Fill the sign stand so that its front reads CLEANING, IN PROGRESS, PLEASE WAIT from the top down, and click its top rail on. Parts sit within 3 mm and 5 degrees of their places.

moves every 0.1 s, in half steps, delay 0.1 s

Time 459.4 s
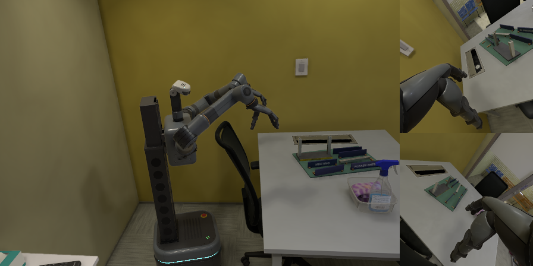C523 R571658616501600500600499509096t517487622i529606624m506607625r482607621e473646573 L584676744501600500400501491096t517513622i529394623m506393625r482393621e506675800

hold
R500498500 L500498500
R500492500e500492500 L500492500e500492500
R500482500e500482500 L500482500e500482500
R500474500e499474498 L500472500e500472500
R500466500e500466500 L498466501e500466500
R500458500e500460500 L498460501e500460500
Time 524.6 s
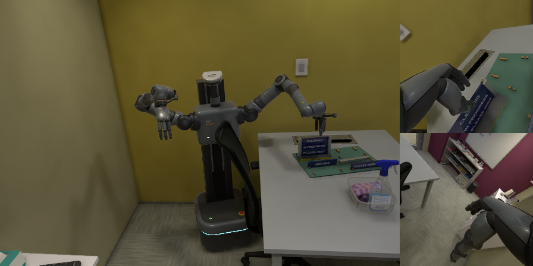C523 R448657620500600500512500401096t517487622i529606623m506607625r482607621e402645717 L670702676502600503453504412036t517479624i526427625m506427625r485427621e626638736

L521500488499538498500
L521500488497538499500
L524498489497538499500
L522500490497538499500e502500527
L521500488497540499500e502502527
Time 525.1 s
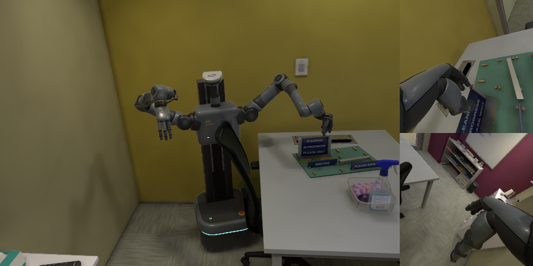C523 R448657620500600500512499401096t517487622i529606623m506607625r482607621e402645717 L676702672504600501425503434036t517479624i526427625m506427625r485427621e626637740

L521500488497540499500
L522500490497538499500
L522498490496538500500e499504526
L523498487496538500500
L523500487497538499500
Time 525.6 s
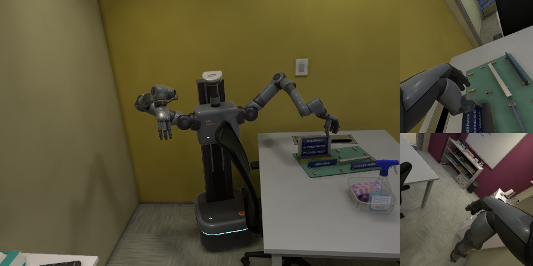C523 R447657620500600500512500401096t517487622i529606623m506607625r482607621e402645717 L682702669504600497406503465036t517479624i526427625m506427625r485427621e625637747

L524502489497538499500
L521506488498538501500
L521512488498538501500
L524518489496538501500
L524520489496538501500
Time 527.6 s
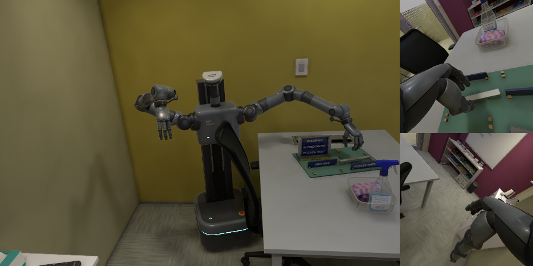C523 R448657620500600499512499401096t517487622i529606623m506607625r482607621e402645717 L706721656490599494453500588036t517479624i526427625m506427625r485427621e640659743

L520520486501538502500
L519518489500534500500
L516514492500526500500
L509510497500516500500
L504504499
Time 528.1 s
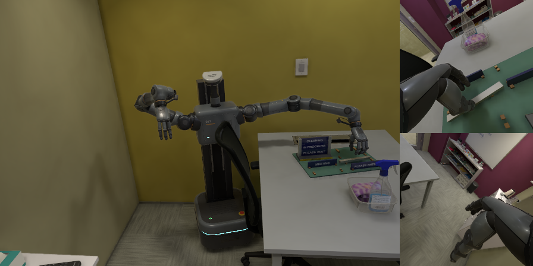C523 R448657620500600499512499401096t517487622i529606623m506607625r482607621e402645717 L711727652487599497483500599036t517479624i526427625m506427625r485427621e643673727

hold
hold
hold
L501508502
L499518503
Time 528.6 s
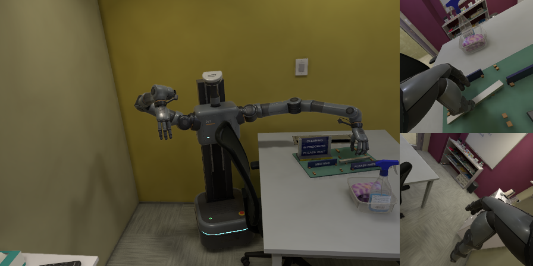C523 R448657620500600499512499401096t517487622i529606623m506607625r482607621e402645717 L712727652487599498486501599036t517479624i526427625m506427625r485427621e643675725

L497532503
L500542504t500496500i500503500m500503500r500503500
L501544502t500494500i499506500m500506500r500505500
L500540500
L498528501t500495500i499506500m500506500r500505500
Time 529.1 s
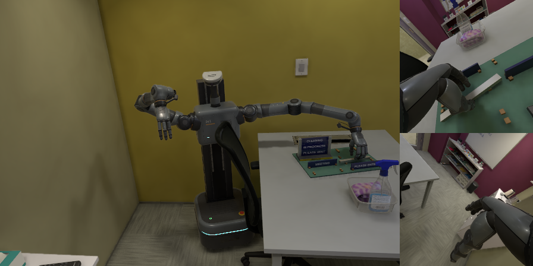C523 R448657620500600499512499401096t517487622i529606623m506607625r482607621e402645717 L711736653487599498486500599031t517477624i526430625m506429625r485429621e643677725

L501514502t500496500i499506500m500506500r500505500
Li499506500m500506500r500505500
L500500500t500496500i499506500m500506500r500505500
Lt500496500i499506500m500506500r500505500
Lt500501500i500501500m500506500r500505500
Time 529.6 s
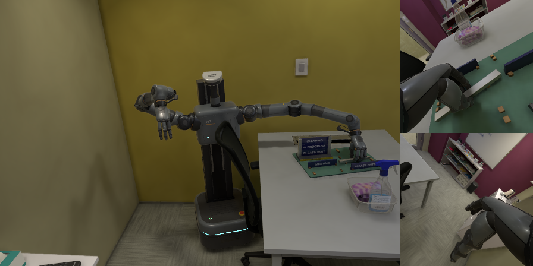C523 R448657620500600499512499401096t517487622i529606623m506607625r482607621e402645717 L711740653487599498486501599016t517471624i525438625m506438625r486437621e643679725

Lt501492498i500506498m500502499r501508500
Lt503477492i499513494m500505496
Lt505464485i498520492m500508495
Lt505461482i498521491m500510495r501507497
L500496500r501508497
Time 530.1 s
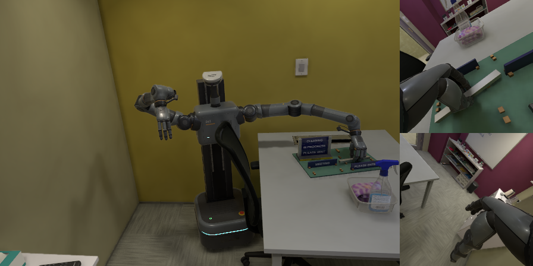C523 R448657620500600499512499401096t517487622i529606623m506607625r482607621e402645717 L711740653487599498486500599012t517470623i525441625m506441624r487443622e643679725

L500488500i498522490
L500472500
L500456500
L500440500
L498436501
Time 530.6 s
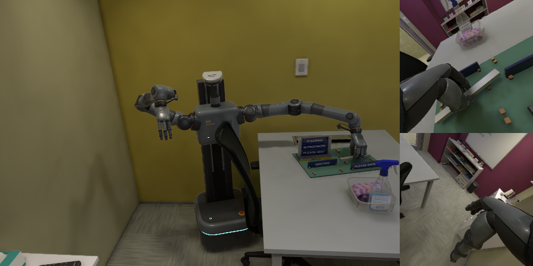C523 R448657620500600499512499401096t517487622i529606623m506607625r482607621e402645717 L712734653487599498486500599012t517469623i525440625m506441624r487444622e643677725

L498450501
L500468500
L500486500
hold
L500500500
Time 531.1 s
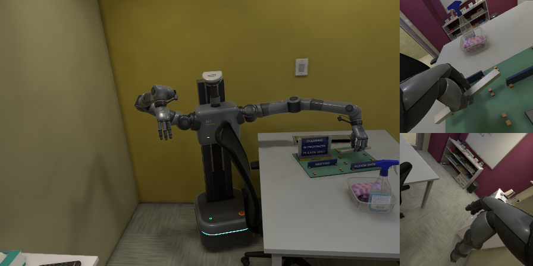C523 R448657620500600499512499401096t517487622i529606623m506607625r482607621e402645717 L711723653487599498486500599012t517469623i525440625m506441624r487444622e643673726

hold
L498496501500502500500
L489490504
L476478511500504500500
L455458523499506498500
L437440532499510496500
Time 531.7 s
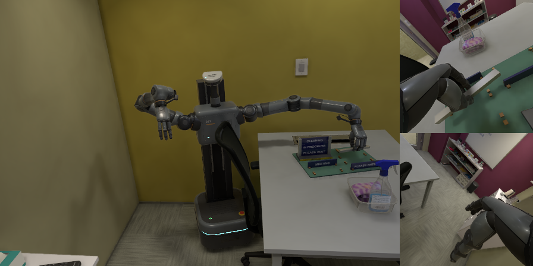C523 R448657620500600500512500401096t517487622i529606623m506607625r482607621e402645717 L709721654487599498487500599012t517469623i525440625m506441624r487444622e643671730

L425432539499512498500
L418430539499512498500t504464483r501508496
L413440541499512498500
L410454544499514498500e450442572
L404470546497514499500e452462578
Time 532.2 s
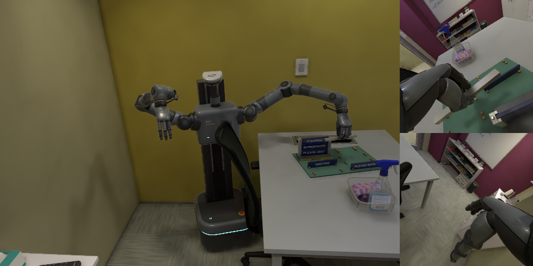C523 R448657620500600500512500401096t517487622i529606623m506607625r482607621e402644717 L690705664490600498497501600012t517469623i525440625m506442624r487444621e634650751

L400484548497516499500e454482583
L402498547499516498500e458502582
L414504543499514498500e464518575
L436506530498510501500e478524555
L464506518e491522533
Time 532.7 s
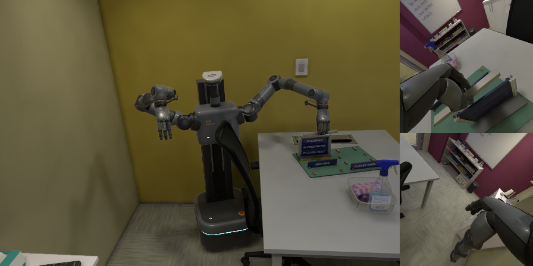C523 R448657620500600500512500401096t517487622i529606623m506607625r482607621e402645717 L665702676493600498510503599012t517469623i525440625m506442624r487444621e622647772

L485506506501504502500e499514513
L496502501
hold
hold
L500504500
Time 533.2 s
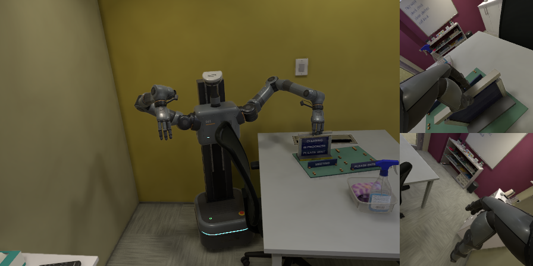C523 R448657620500600500512500401096t517487622i529606623m506607625r482607621e402645717 L660703678493600498513503599012t517469623i525440625m506442624r487444621e621650776

L499508498501500502500
L499510498
L500510500m500508496
L500510500
L500508500
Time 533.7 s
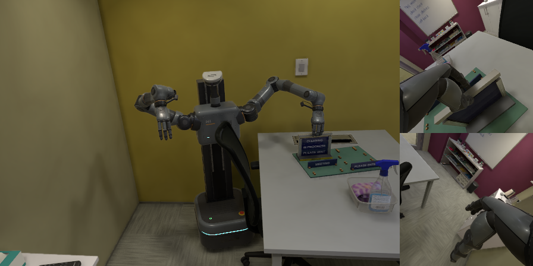C523 R448657620500600500512499401096t517487622i529606623m506607625r482607621e402645717 L660705678492600498514503599012t517469623i525440625m506442624r487444621e621650776

L500510500
L500510500
L500512500
L500512500
L500514500
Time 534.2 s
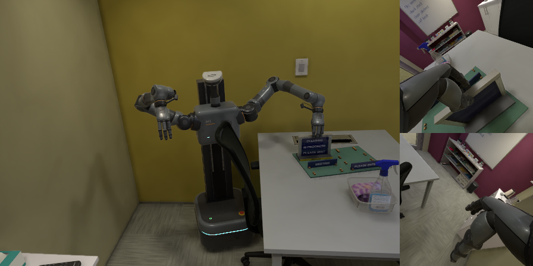C523 R448657620500600499512499401096t517487622i529606623m506607625r482607621e402645717 L660708678492600498513503599012t517469623i525440625m506442624r487444621e621650776

L500516500500500500500
L500518500
L500520500
hold
Lm500510495r500505498
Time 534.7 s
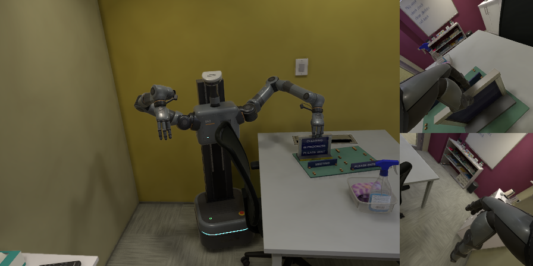C523 R447657620500600499512499401096t517487622i529606623m506607625r482607621e402645717 L660708678493600497513504599011t517469623i525441625m506442624r487444621e621650776

L500514500
L500508500
L500502500
L500498500
L500498500
hold
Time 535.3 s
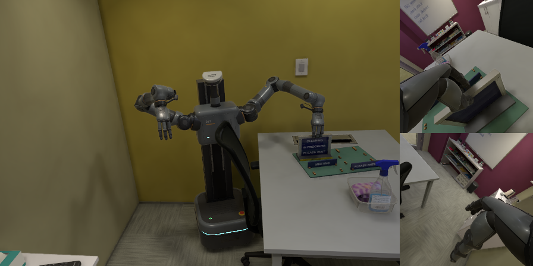C523 R448657620500600499512499401096t517487622i529606623m506607625r482607621e402645717 L660707678492600498513503599012t517469623i525440625m506442624r487444621e621650776

L500498500
hold
L500498500
L501494502498500501500
L501488502
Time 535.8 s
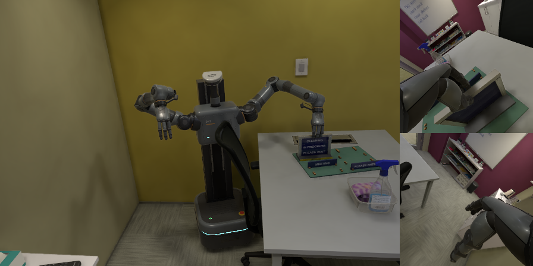C523 R448657620500600499512499401096t517487622i529606623m506607625r482607621e402645717 L660707678492600498513503599012t517469623i525440625m506442624r487444621e621650776

L500486500498500501500
L500490500
L500498500
L500506500
L500512500
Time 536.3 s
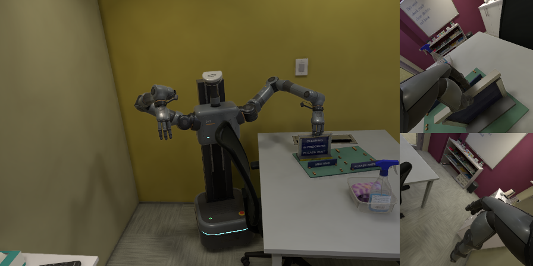C523 R448657620500600499512499401096t517487622i529606623m506607625r482607621e402645717 L660705678491600497513505599012t517469623i525440625m506442624r487444621e621650776

L500514500
L500516500
L500516500
L500518500
L500522500
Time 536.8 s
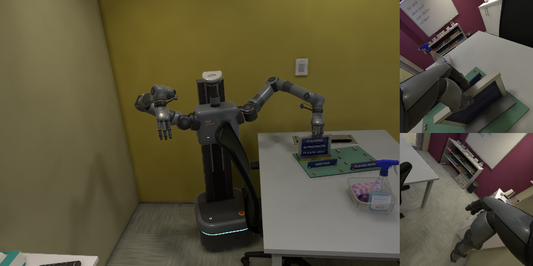C523 R447657620500600499512499401096t517487622i529606623m506607625r482607621e402645717 L660708678492600496513505599011t517469623i525440625m506442624r487444621e621650776

L500526500
L500528500
hold
L501528502
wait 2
L501530502
L501534502
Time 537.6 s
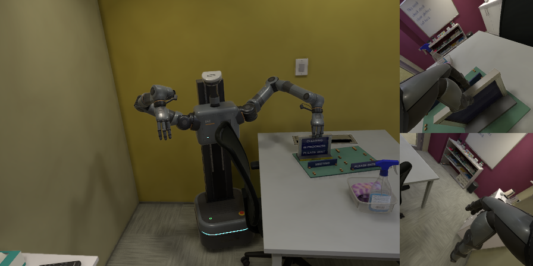C523 R447657621501600499512499401096t517487622i529606623m506607625r482607621e402645717 L660708678493600495513506599011t517469623i525441625m506442623r487444621e621650776

L500536500
hold
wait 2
L501522502
L501510502
L503502501
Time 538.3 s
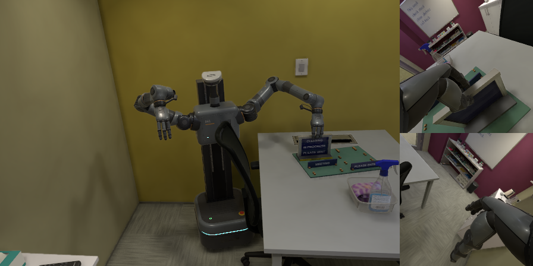C523 R447657621500600499512499401096t517487622i529606623m506607625r482607621e402645717 L659709678493600496513505599011t517470623i525441624m506442623r487444621e621650776

L501494502
L501492502
hold
hold
L501496502t503471489i499517493m500507497r500504498
L501498502t501490497i500506498m500503499r500501499
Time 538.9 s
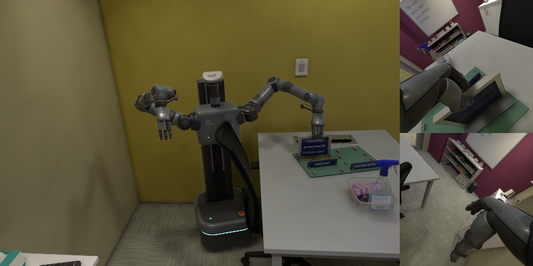C523 R448657620500600500512500401096t517487622i529606623m506607625r482607621e402645717 L660708678491600497513505599012t517470623i525441625m506442623r487444621e621650776

Lt500501500i500499500m500499500r500499500
Lt500501500i500499500m500499500r500499500
L501492502t500502500i500498500m500498500r500498500
L500484500t500502500i500498500m500498500r500498500
L496468495t500505500i501494500m500494500r499493500
L489456487t500508500i501489500m500488501r499491500
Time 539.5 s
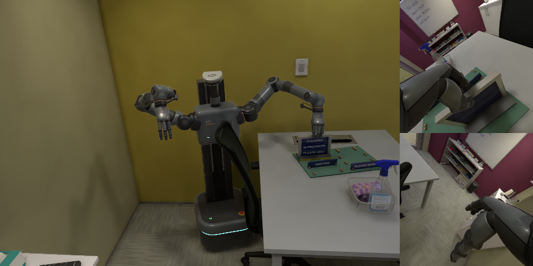C523 R448657620500600500512499401096t517487622i529606623m506607625r482607621e402645717 L660706678491600496513505599018t517473624i525437625m506439624r486441621e621650776

L474444471t500511500i501486500m500485501r499487500e509508497
L462440454r499489500e515510490
L456440444r499489500
L456446444t500502500
L464460456m500499500
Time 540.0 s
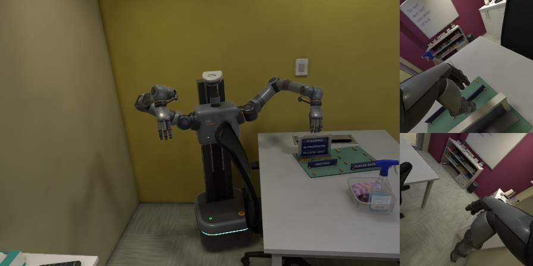C523 R448657620500600499512499401096t517487622i529606623m506607625r482607621e402645717 L653692669492600497513504599044t517484624i526423625m506424625r485426621e624651774

L477474472r500499500
L489488487
L497496497
hold
hold
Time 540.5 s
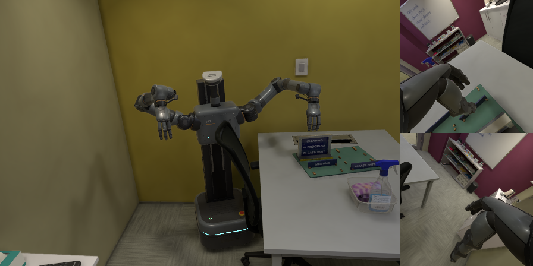C523 R448657620500600499512499401096t517487622i529606623m506607625r482607621e402645717 L647686663491600497513504599045t517484624i526422625m506423625r485422621e626650770

hold
hold
hold
hold
hold
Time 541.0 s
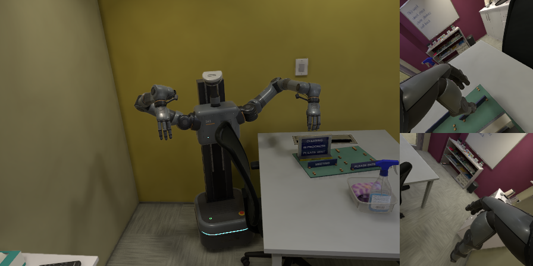C523 R448657620500600499512499401096t517487622i529606623m506607625r482607621e402645717 L647686663491600497513505599045t517484624i526422625m506423625r485422621e626650770

hold
hold
hold
hold
hold
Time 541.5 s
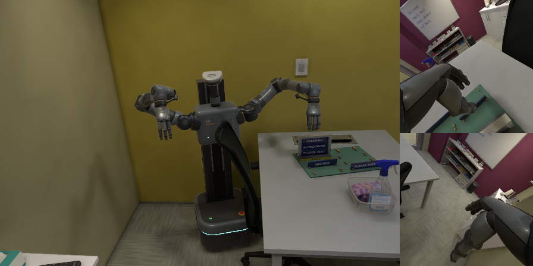C523 R448657620500600499512499401096t517487622i529606623m506607625r482607621e402645717 L647686663491600497513505599045t517484624i526422625m506423625r485422621e626651770

hold
hold
hold
hold
hold
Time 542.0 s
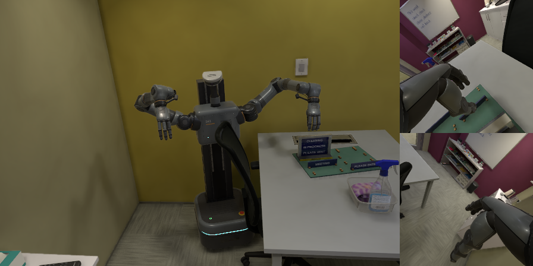C523 R448657620500600499512499401096t517487622i529606623m506607625r482607621e402645717 L647686663491600497513505599045t517484624i526422625m506423625r485422621e626650770

done
